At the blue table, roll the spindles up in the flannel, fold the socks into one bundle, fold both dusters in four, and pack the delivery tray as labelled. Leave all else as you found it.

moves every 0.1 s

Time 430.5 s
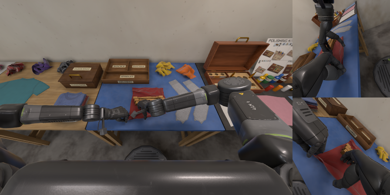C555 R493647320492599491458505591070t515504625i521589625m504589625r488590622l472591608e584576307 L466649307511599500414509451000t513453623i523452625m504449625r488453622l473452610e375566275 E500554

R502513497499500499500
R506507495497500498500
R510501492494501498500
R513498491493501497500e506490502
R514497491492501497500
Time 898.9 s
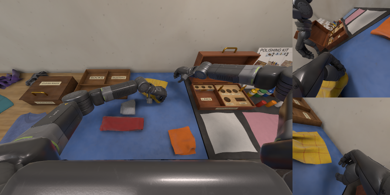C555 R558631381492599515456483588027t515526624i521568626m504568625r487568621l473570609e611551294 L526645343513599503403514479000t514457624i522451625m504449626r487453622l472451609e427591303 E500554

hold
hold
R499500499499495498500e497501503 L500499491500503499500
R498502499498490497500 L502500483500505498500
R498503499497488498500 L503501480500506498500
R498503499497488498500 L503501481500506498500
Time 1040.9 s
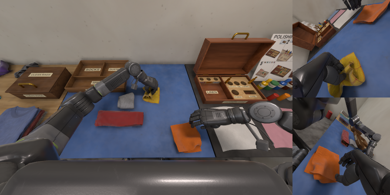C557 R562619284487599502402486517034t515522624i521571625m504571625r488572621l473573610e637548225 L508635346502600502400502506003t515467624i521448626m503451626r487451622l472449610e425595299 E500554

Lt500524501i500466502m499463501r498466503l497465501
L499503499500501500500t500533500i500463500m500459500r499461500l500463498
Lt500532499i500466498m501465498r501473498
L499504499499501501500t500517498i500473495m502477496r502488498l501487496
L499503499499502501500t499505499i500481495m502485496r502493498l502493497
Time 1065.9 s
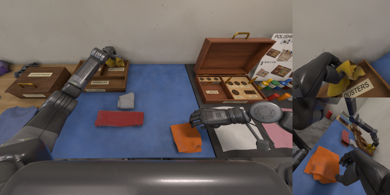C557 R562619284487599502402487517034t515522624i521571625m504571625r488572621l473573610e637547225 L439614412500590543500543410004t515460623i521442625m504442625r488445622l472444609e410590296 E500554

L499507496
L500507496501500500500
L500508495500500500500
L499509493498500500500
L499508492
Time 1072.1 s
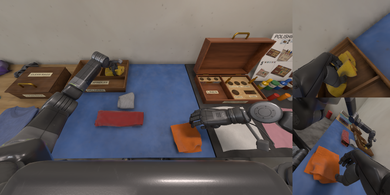C557 R562619284487599502402487517034t515522624i521571625m504571625r488572621l473573610e637547225 L439633395500600505500505400025t515474624i521434626m504434625r488439622l472437609e410591295 E500554

Lt500499500i500501500m500502501
Lt500501500i500499500m500500501r500499500l500500501
L500500500499500499500t500506500i500494500m500494501r500491501l499492501
Lt500512500i500486500m500487500r500484501l500487501
L500499501499500500500t500513500i500485500m500487500r500481500l500484500
Lt500510500i500487500m500486500l501487499
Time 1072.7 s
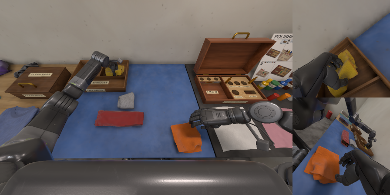C557 R562619284487599502402487517034t515522624i521571625m504571625r488572621l473573610e637547225 L439633395500600504500504400049t515485624i521421626m504422626r487422622l472423610e411591296 E500554

L499500501499500500500r500492499l500490499
Li500498500m500497500
L499499500499500500500i500501500r500499500
L500499500498500500500
hold
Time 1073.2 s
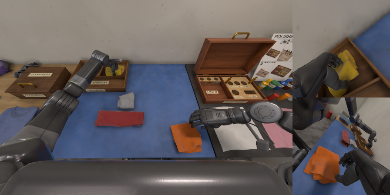C557 R562619284487599502402487517034t515522624i521571625m504571625r488572621l473573610e637547225 L439633396500600501500501400057t515489624i521417626m504417626r487417622l472415609e412590297 E500554

L499498501499500500500
L499496501499500500500
L500494500
L500493499501500500500
L499492499
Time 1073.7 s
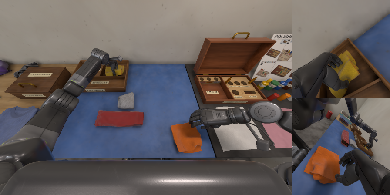C557 R562619284487599502402487517034t515522624i521571625m504571625r488572621l473573610e637547225 L439631396500600501500501400057t515489624i521418626m504417626r487417622l472415609e412589297 E500554

L498491499502500500500e494496499
L499488499e493496499
L499487498502500500500e494497499
L499486498502500500500
L499483499502500499500
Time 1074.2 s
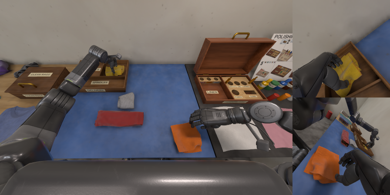C557 R562619284487599502402487517034t515522624i521571625m504571625r488572621l473573610e637547225 L439624395500600504500504400057t515489624i521418626m504417626r487417622l472415609e409587297 E500554

L500482498502500499500
L499480497502500500500
L499483498
L499490499
hold
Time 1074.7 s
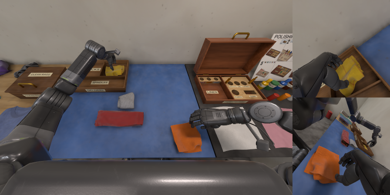C557 R562619284487599502402487517034t515522624i521571625m504571625r488572621l473573610e637548225 L439617395500600507500507400057t515489624i521418626m504417626r487417622l472415609e407585297 E500554

hold
L503501501t500497500i500502500m500503500r500502500l500502500
L506501503499500500500t500492500i500507500m500508500r500508500l500508500
L508502504498500500500t500488500i500512500m500512500r500512500l500512500
L507502503497500500500t500489500i500512500m500513500r500512500l500511500
L506503502497500500500t500489500i500513500m500513500r500513500l500512500
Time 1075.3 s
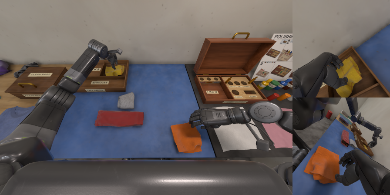C557 R562619284487599502402487517034t515522624i521571625m504571625r488572621l473573610e637548225 L442618396500600504500504400039t515480625i521426626m504427626r487426622l472425609e410585299 E500554

L505502502498500500500t500490500i500506500m500506500r500506500l500505500
L503503502498500500500t500497500i500506500m500505500r500506500l500505500
L502503501498500500500t500496500l500503500
L502503501t500498499i500504499m500503499
L501503500499500500500t500498500i500501500m500501500
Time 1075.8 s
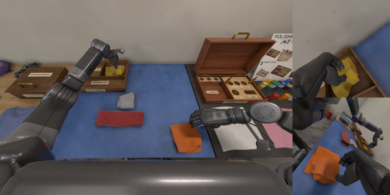C557 R562619284487599502402487517034t515522624i521571625m504571625r488572621l473573610e637548225 L444620397500600500500500400018t515470624i521438626m504438626r487437622l472435609e414584301 E500554

L501503500499500500500t500499500
L501503500499500500500
L501503500499500500500
L500504500499500500500
L499504500499500500500
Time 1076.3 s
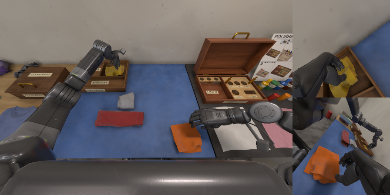C557 R562619284487599502402487517034t515522624i521571625m504571625r488572621l473573610e637548225 L445622397500600498500498400017t515469624i521438626m504438626r487437622l472435609e415584302 E500554

L499504500499500500500
hold
hold
hold
L499500499
L499503499
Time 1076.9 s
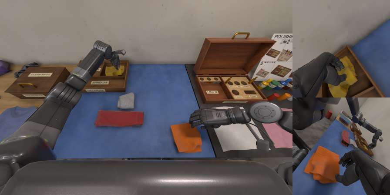C557 R562619284487599502402487517034t515522624i521571625m504571625r488572621l473573610e637548225 L445624397500600497500497400017t515469624i521438626m504438626r487437622l472435609e416584302 E500554

L499505499499500500500
L499505499
L500504499
L500505498499500499500
L499506498
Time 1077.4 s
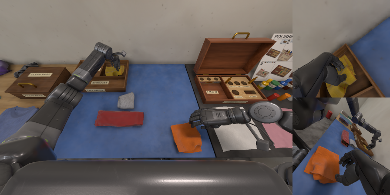C557 R562619284487599502402487517034t515522624i521571625m504571625r488572621l473573610e637548225 L445627397500600495500495400017t515469624i521438626m504438626r487437622l472435609e416585302 E500554

L499506499
L499505499
L499505498
L499505498
L499505498
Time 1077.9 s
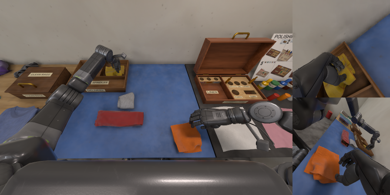C557 R562619284487599502402487517034t515522624i521571625m504571625r488572621l473573610e637547225 L445630396501600495500495400017t515469624i521438626m504438626r487437622l472435609e417586301 E500554

L499504499
L499504499
L499505498
L499505498
L499504498
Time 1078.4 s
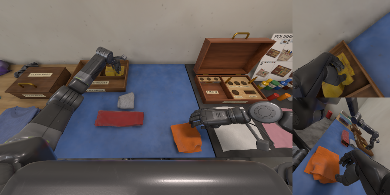C557 R562619284487599502402486517034t515522624i521571625m504571625r488572621l473573610e637548225 L445632396501600495500495400017t515469624i521438626m504438626r487437622l472435609e417587301 E500554

L499499500i501500500
Lt500499500i501500499
hold
hold
hold
hold
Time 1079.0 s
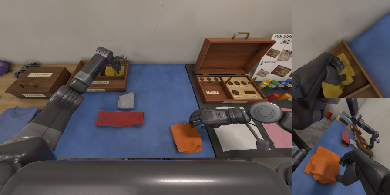C557 R562619284487599502402487517034t515522624i521571625m504571625r488572621l473573610e637548225 L445632396501600495500495400016t515469625i522438625m504438626r487437622l472435609e417587301 E500554

L499500501500501501500t499505500i499495501m500495500r500495500l500495500
L499500502t499512500i499489501m500489500r500491500l500490500
L500500503t499520499i500485501m500488500r500485500l500487500
L499500503501500500500t500525498i500483500m500487500r500483500l500484500
L499500503t501522497i500485499m500488499r500489500
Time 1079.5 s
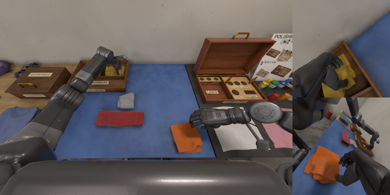C557 R562619284487599502402486517034t515522624i521571625m504571625r488572621l473573610e637547225 L445632397500600495499495400053t514490624i521420626m504423626r487420622l472418610e418587301 E500554

L499499502501500500500t501516498i500492499r500493500
L499498503502500500500m500495500
L499499503t500497502i500503500m500503500r500503500l500504500
L499500503t500488502i500506500m500506500r500508500l500508500
L499499502501500500500t500482502i500508500m500507499
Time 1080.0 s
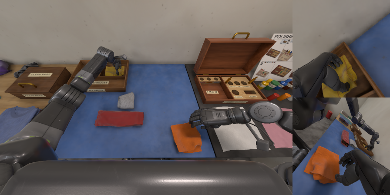C557 R562619284487599502402487517034t515522624i521571625m504571625r488572621l473573610e637548225 L445632399499600497500497400058t515494624i521419625m504421625r487422622l472421610e419586302 E500554

L499499502
L499499503501500500500t500491500i500504500m500504500r500504499l500503500
L500499503501500499500i500504500m500504500r500505499l500505500
L500499503501500499500m500505500r500506500l500506500
L499500502501500500500i500503500m500504500r500506500l500506500
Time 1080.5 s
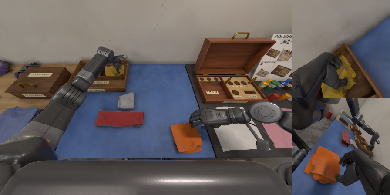C557 R562619284487599502402487517034t515522624i521571625m504571625r488572621l473573610e637547225 L445632401500600499500499400040t515482624i521426625m504428625r487429622l472428610e420586302 E500554

Li500502500m500503500r500505500l500505500
L499500500501500500500i500502500m500502501r500504500l500504500
L499499500502500500500m500502500r500503500
Li500501500m500502500l500502500
Li500501500m500502500r500502500l500502500
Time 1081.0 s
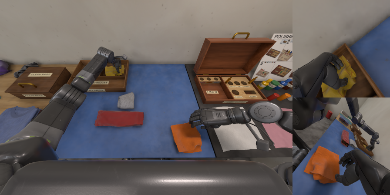C557 R562619284487599502402487517034t515522624i521571625m504571625r488572621l473573610e637548225 L445632401500600501499501400037t515482624i521428625m504431625r487435621l473432610e419586302 E500554

L499500499
Li500501500
Lm500501500r500501500l500501500
L499498500r500501500
L499496500i500501500l500501500
L499494500501499499500m500501500r500501500
L499492500502499499500t500502500i500493500m500490500r500486500l500487500
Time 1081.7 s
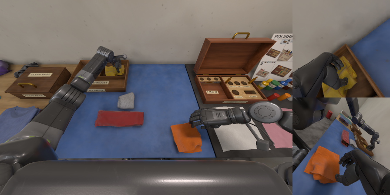C557 R562619284487599502402486517034t515522624i521571625m504571625r488572621l473573610e637547225 L445631401500600502500502400035t515482624i521430625m504433625r487437622l473435610e419586302 E500554

L499492499t500507500i500487500m500487500l498481500
L499492498501500500500t500508500r500481500l500485500
L499490498501500500500i500493500m500491500r500490500l501492499
L498489497501500500500r500494500l501496499
L497487496501500500500r500498500
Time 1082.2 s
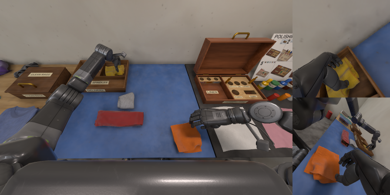C557 R562619284487599502402486517034t515522624i521571625m504571625r488572621l473573610e637548225 L445626401500600504500504400057t515490624i521417625m504418625r487417622l473415609e417586301 E500554

L496486494501500500500
L495484493501500500500
L494483492502500500500
L494482491
L493482491
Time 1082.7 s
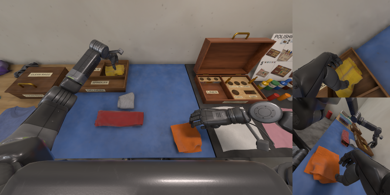C557 R562619284487599502402487517034t515522624i521571625m504571625r488572621l473573610e637548225 L443617397500600507501507400058t515490624i521417625m504417625r487416622l472414609e411586299 E500554

L496488494
hold
hold
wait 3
R500499499
R501499499 B500502500
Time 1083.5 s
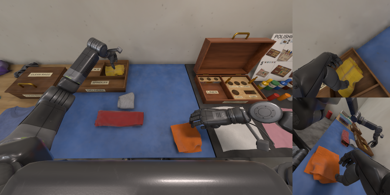C557 R563619284487599502402487517034t515522624i521571625m504571625r488572621l473573610e637547224 L442615396500600506500506400058t515490624i521417625m504417625r487416622l472414609e410585298 E500554

R502499499 B500503500
R503499500 B500504500
R504499500 B501505500
R505499499 B501506500
R506499499 B501507500
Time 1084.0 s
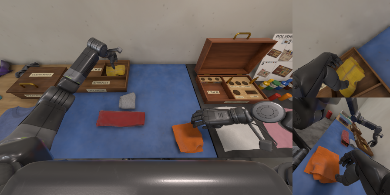C557 R565619284487599502402486517034t515522624i521571625m504571625r488572621l473573610e637547223 L442615396500600506500506400058t515490624i521417625m504417625r487416622l472414609e410585299 E500554

R508499499 B500508500
R508499499 B500509500
R509499498 B501510500
R510499498 B501511500
R511499499 B501512500
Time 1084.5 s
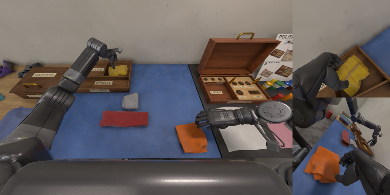C557 R570619283487599502402486517034t515522624i521571625m504571625r488572621l473573610e636546220 L442615396500600506500506400058t515490624i521417625m504417625r487416622l472414609e410585299 E500554

R512499499 B501512500
R513499499 B501513499
R514499499 B501514499
R514499498 B501515500
R514499498 B501515500
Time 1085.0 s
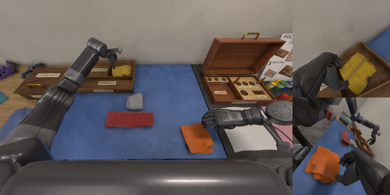C557 R578619283487599502402486517034t515522624i521571625m504571625r488572621l473573610e635544216 L442615396500600506500506400058t515490624i521417625m504417625r487416622l472414609e409585299 E500554

R514499498 B501515500
R516499499 L499499500 B502515500
R516499499 B502516500
R516500499 B501517500
R515499498 B501517500
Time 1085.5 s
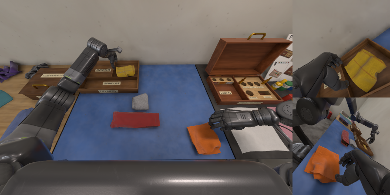C557 R585619282486599502402486517034t515522624i521571625m504571625r488572621l473573610e633543212 L442615396500600506500506400058t515490624i521417625m504417625r487416622l472414609e408585298 E500554

R516498498 B501517500
R517499498 B501516500
R517500498 B502517500
R517499499 B502517499
R516499499 B501517499
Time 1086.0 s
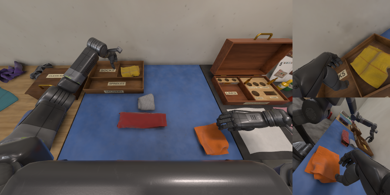C557 R596619281486599502402486517034t515522624i521571625m504571625r488572621l473573610e634543210 L442615396500600506500506400058t515490624i521417625m504417625r487416622l472414609e409585299 E500554

R515499499 B501516500
R515499498 B501516500
R516499498 B501515500
R515499499 B501515500
R514499499 B502514500
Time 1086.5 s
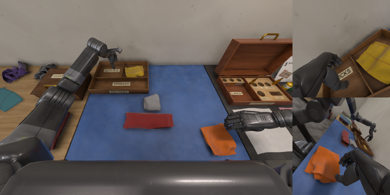C557 R605619281487599502402486517034t515522624i521571625m504571625r488572621l473573610e634543210 L442615396500600506500506400058t515490624i521417625m504417625r487416622l472414609e410585299 E500554

R514499499 B501514500
R513499499 B501514500
R512499498 B501513500
R510499498 B501512500
R511499499 B501511500
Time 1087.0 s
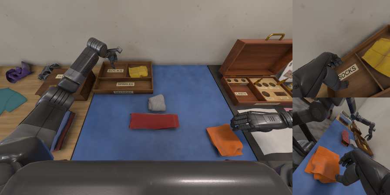C557 R612619280487599502402486517034t515522624i521571625m504571625r488572621l473573610e634543210 L442615396500600506500506400058t515490624i521417625m504417625r487416622l472414609e410585299 E500554

R510499499e500503499 B501510500
R509499500e500503499 B501509500
R507499499e500502500 B501508500
R506499499 B500507500
R506499499 B500506500
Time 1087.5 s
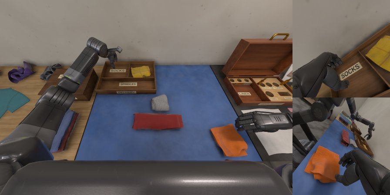C557 R617618280487599502402486517034t515522624i521571625m504571625r488572621l473573610e634544209 L442615396500600506500506400058t515490624i521417625m504417625r487416622l472414609e410585298 E500554

R505499499 B500506500
R503499500 B501505499
R501499500
R501499500 B500501500
hold
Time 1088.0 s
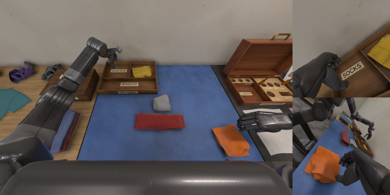C557 R619618279487599502402487517034t515522624i521571625m504571625r488572621l473573610e634544210 L442615396500600506500506400058t515490624i521417625m504417625r487416622l472414609e410585298 E500554

hold
hold
hold
hold
hold
R488499496500496498500t500499500i500502500m500502500r500501500l500502500
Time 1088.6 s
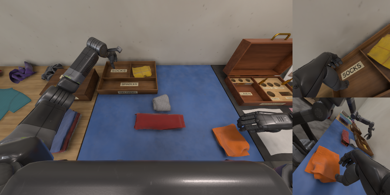C557 R619619280487599502402487517034t515522624i521571625m504571625r488572621l473573610e634544210 L442615396500600506500506400058t515490624i521417625m504417625r487416622l472414609e409585298 E500554

R477499492500492496500t500493500i500507500m500507500r500507500l500508500
R473500491500490495500t500487500i500513500m500513500r500512500l500510500
R475500491500490495500r500511500l500511499
R477501492500490495500
R479502493500490495500
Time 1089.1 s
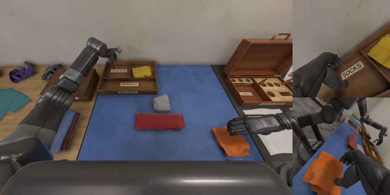C557 R607619275495600501400495500059t515510624i521584626m504584625r488584621l473586609e633542209 L442615396500600506501506400058t515490624i521417625m504417625r487416622l472414609e409585299 E500554

R481502494500490495500l500501500
R483502495500490496500
R485503495
R487504495500498499500
R489506495
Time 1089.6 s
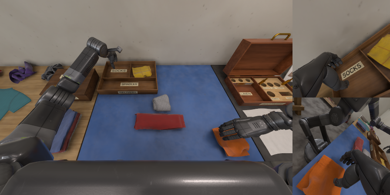C557 R600621273501600501401501487060t515509624i521584625m504584625r488584621l473587609e634542210 L442615396500600506500506400058t515490624i521417625m504417625r487416622l472414609e410585298 E500554

R490508496
R492510497
R493510498
R496506499
hold
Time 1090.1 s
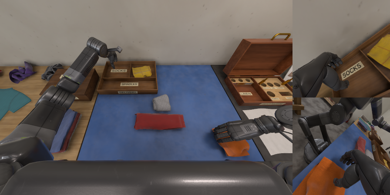C557 R596626271501600500401501487060t515509624i521584625m504584625r488584621l473587609e634542212 L442615396500600506500506400058t515490624i521417625m504417625r487416622l472414609e409585299 E500554

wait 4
R499499499
hold
hold
hold
R499500500
R499502499
R499504499499500500500
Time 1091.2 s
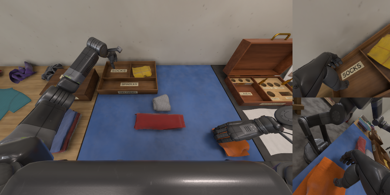C557 R596627271501600501401501487060t515509624i521584625m504584625r488584621l473587609e634542212 L442615396500600506500506400058t515490624i521417625m504417625r487416622l472414609e410585299 E500554

R499505499
R499505499
R499504499
R499504499
R499505499
